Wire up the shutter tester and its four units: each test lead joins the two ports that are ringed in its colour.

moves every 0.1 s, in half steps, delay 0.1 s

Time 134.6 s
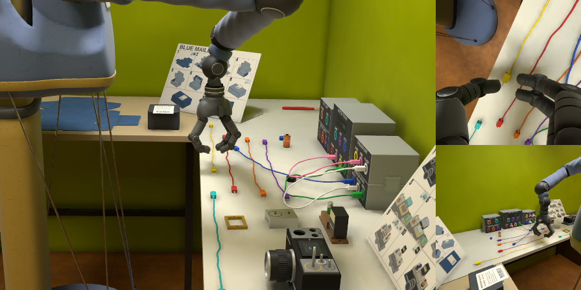C519 R500651674502600496590500543026t500475659i515523660m485524660e534523588

R494552500493500497500
R496538499
R496524499
R497510501
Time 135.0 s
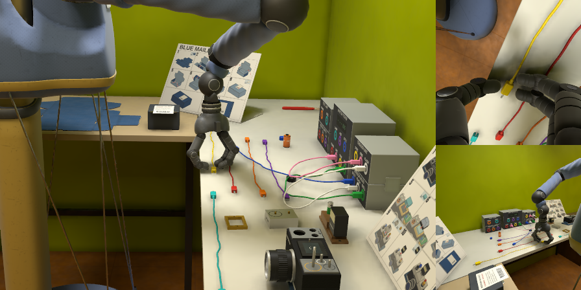C519 R500664674504599490590501543026t500475659i515523660m485524660e538531596

Ri500501502
R497504501t500499500
Ri500502503
Rt500503501i500499503m500496500
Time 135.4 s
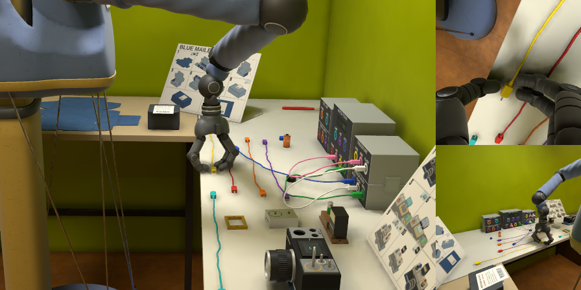C519 R500665674505599490590500543025t500476658i515522658m485524660e537532596

R497502501t500504501i500497502m500495500
R498500499t500504501m500495500
Rt500503500i500497502m500495500
Rt500503500i500497502m500495500
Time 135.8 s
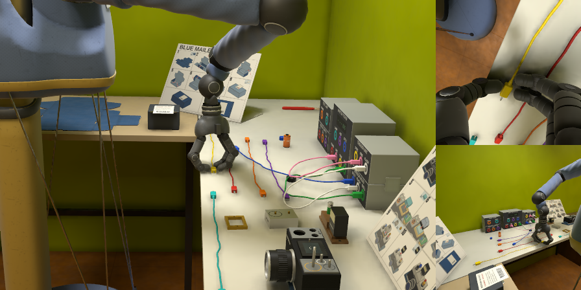C519 R500665674505599490590500543019t500479658i515520658m485520660e537532595

Rt500503500i500497502m500495500
Rt500503500i500497501m500495500
Rt500498500i500497501m500499500
Rt500498500i500496501
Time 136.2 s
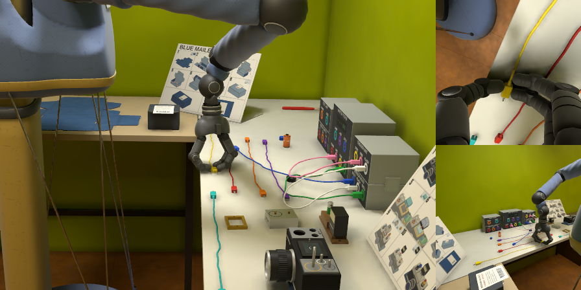C519 R500665674505599490590500543011t500482659i515516659m485515660e537532595

Rm500501499
Ri500497501
Ri500497502
Ri500497501
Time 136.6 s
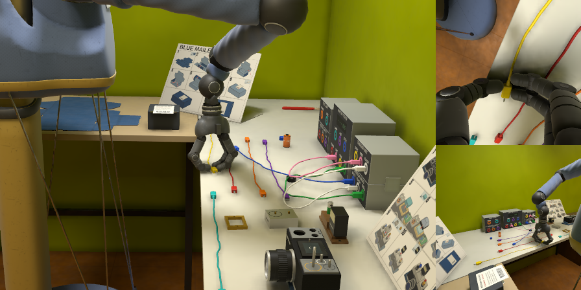C519 R500665674505599490590500543011t500480658i515513659m485515660e537532595

Ri500497501
Ri500496501
hold
Ri500496501
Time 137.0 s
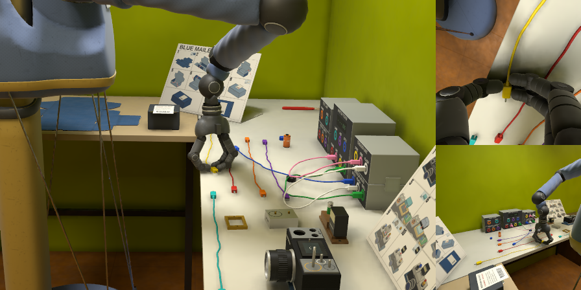C519 R500665674505599490590500543011t500480658i515510659m485516660e537532595

Ri500496501
hold
Ri500496501
Rt500502500i500501501
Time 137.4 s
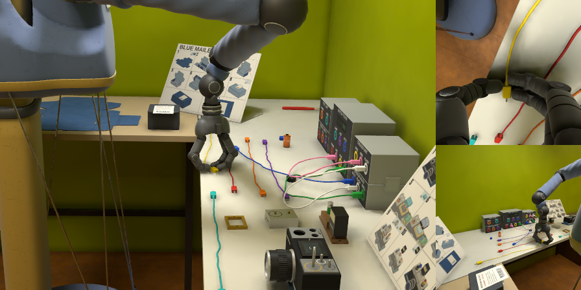C519 R500664674505599490590500543010t500479659i515507659m485516660e537532595

Rt500508497i500496498m500495498
Rt500514494i500492496m500491496
Rt500516491i500489494m500488494
Rt500515492m500488494
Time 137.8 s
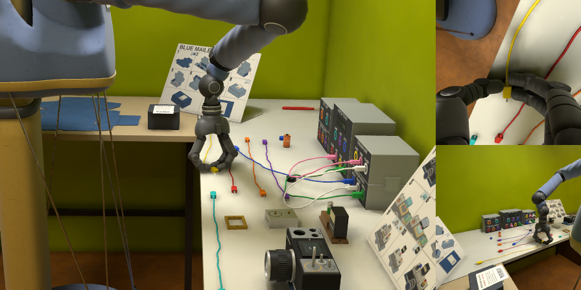C519 R500665674505599490590500543007t500481658i515507659m485515660e537532595

Ri500488494
hold
R497494501500496500500m500488494
R497486501500490500500
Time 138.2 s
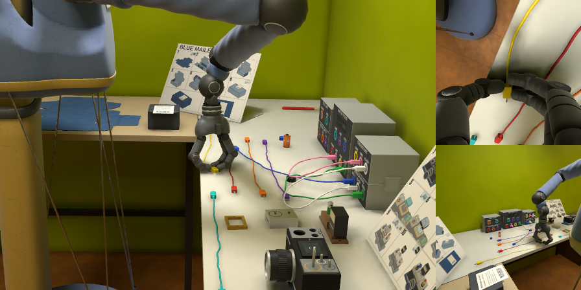C519 R500665674505599490590500543006t500482658i515507659m485515660e537532595

R501466496498482499500t500513493i500489495m500489495e497474490
R506444491498474499500t500511494i500491496m500491496e496452479
R517432474499468497500e482442449
R532432453499466497500e464442412
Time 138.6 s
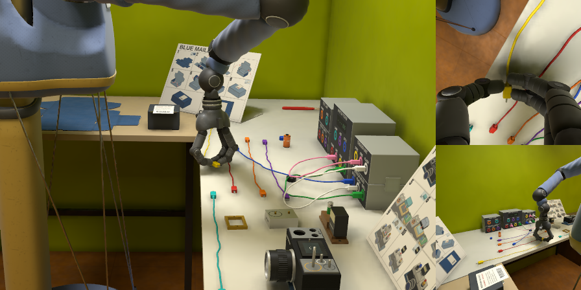C519 R501660673506599490585500552006t500482658i515507660m485515660e537526594

R545432436499466497500t500513493i500490494m500489495e445444390
R551434432499466497500t500514492i500489494m500488494e435448388
R550434434499464497500t500516491i500488493m500487494e425452386
R550432434497464497500
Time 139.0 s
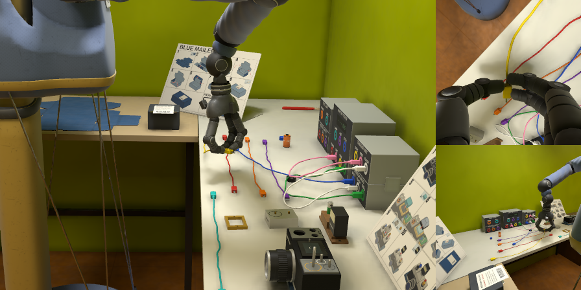C519 R509645662510599492569499573006t500482659i515507660m485515660e526513573

R554434435498464495500
R558436441500464496500i500487493
R566458470499466497500
R576488515500470500500e499494502
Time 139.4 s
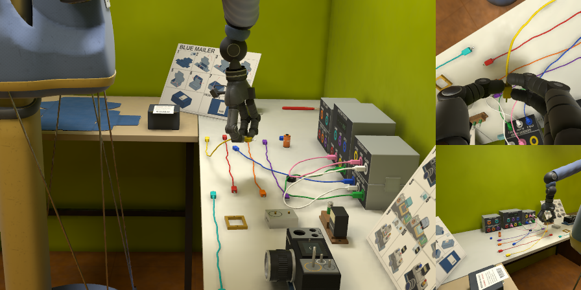C519 R523629646515599496543497590006t500482659i515506660m485515660e508506549

R584512553500476500500e536498538
R586526571500480500500e554508558
R581530578502480501500e554512563
R578532579504480501500e553514567
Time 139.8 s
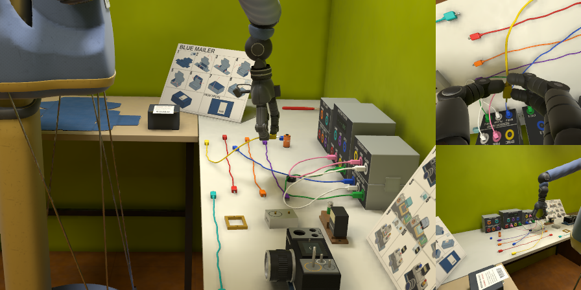C519 R539630652514599499526497596006t500482659i515506660m485515660e514505557

R575534576502482501500e552520570
R576536574502482501500e549522571
R575540565504482501500e541528564
R572544551502482501500e534528555
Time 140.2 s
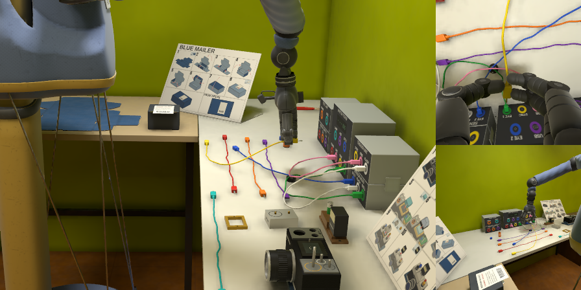C519 R559639670511599502510496599006t500482659i515506660m485515660e526508573

R565552532502484501500
R555556518502488501500
R549550507503490499500
R546540503503492499500
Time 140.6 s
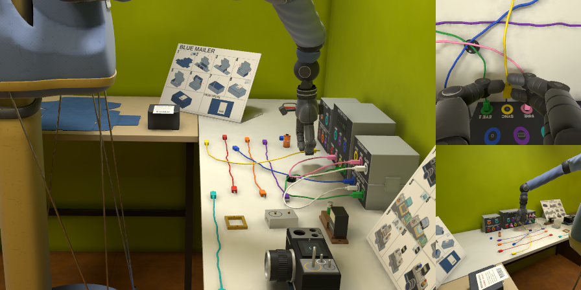C519 R575650678508600505498496600006t500482659i515506660m485515660e533514585

R542528504501496498500e511518522
R533518505
R523506503
Rt500515492i500489494m500488494
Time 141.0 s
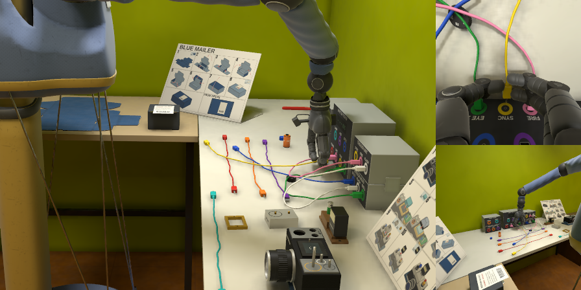C519 R584658679508599506494495600006t500482659i515506660m485515660e535518589

Rt500512493i500491495m500490495
hold
hold
R503498503499500502500
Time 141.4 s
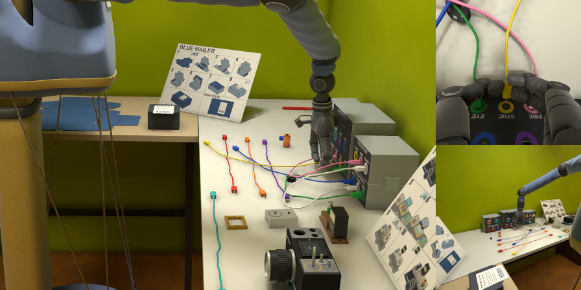C519 R586658679509599506494495600006t500482659i515506660m485515660e535518589

R509500504500500504500
R514502503
R512502503
R507500503
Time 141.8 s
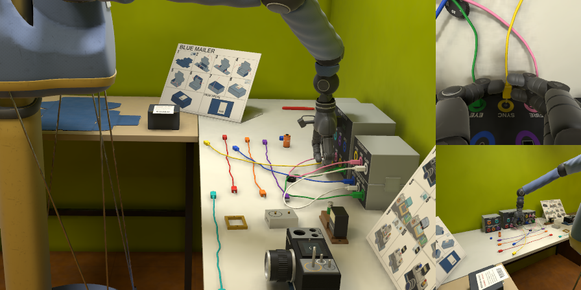C519 R588659679507600506494494600006t500482659i515506660m485515660e536519591

R506500502
R508498501
R513498501
R512498503
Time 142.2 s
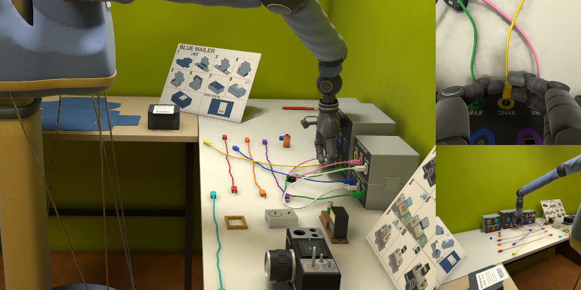C519 R590659679507600506494494600006t500482659i515506660m485515660e536519592

Rt500513493i500490495m500489495
Rt500515492i500489494m500488494
Rt500516490i500488493m500487493
Rt500517490i500487493m500486493
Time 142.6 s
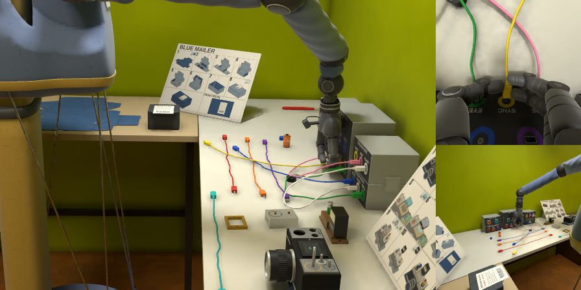C519 R591659679507600506494494600006t500482659i515506660m485515660e537520593

R510498502t500524483i500481488m500480488
R516496502t500528480i500478485m500477486
R523496503t500528479i500477485m500476485
R527498502t500529478
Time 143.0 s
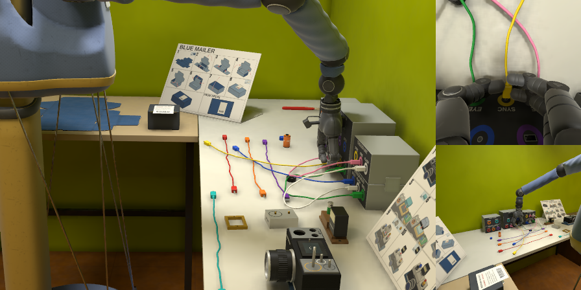C519 R592659679507600506495494600005t500483660i515506660m485514660e537520593

R526498500
R522498500
hold
hold
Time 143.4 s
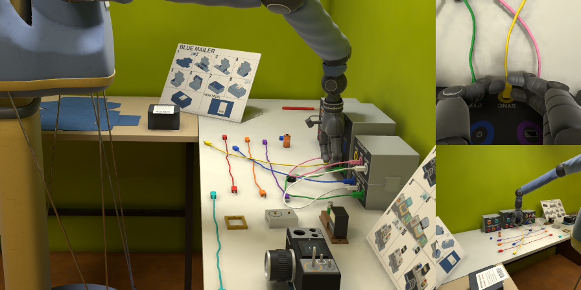C519 R593659680507600505495495600004t500483660i515506660m485514660e538520595

R506500500
R498500499
R496500500e501496496
Re503498499
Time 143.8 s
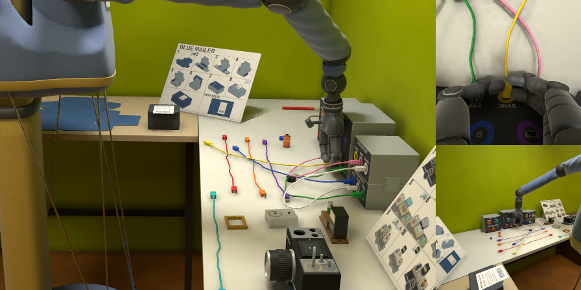C519 R593659680507600505495495600004t500483660i515506660m485514661e537520594

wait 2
Rt500526481i500480487m500478487
Rt500514490i500494494m500490493
Rt500499498i500511499m500503498
R498500499t500493500i500517500m500508499
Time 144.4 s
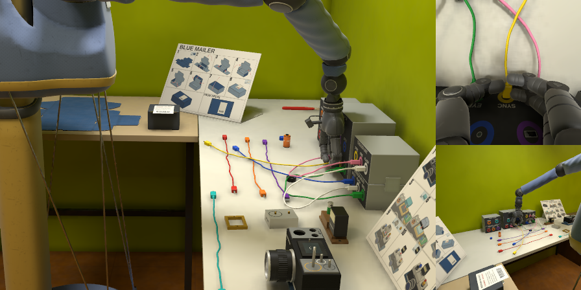C519 R593659680507600505494495600005t500483660i515506660m485514661e538519595

Rt500491501i500516501m500509500
Rt500491501i500510502m500508501
Rt500492500i500503500m500503500
Rt500492500
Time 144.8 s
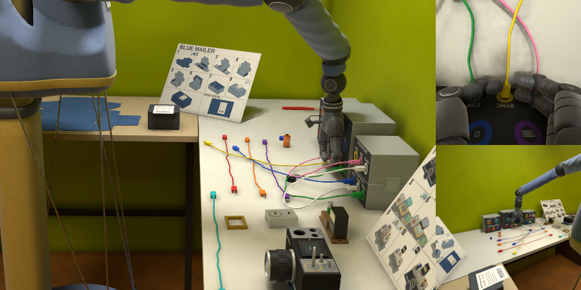C519 R593658680507600505494495600021t500479659i515523660m485523660e538519595

Rt500492500i500499500m500499500
hold
Rt500492502
Rt500492503
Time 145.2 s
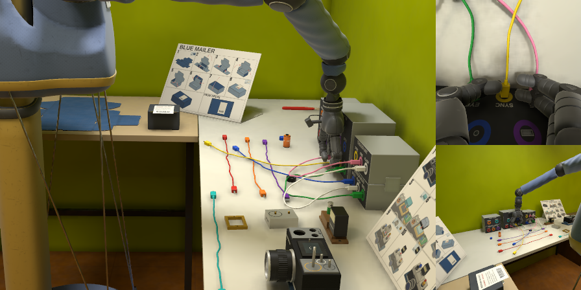C519 R593658680507600505494495600023t500478656i515523660m485523660e538519595

hold
Rt500492504
Rt500492504
Rt500492504
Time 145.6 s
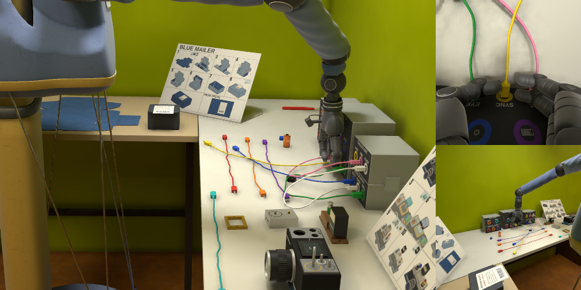C519 R593658680507600505494496600023t500477657i515522660m485523660e538518595

hold
hold
Rt500493503
hold
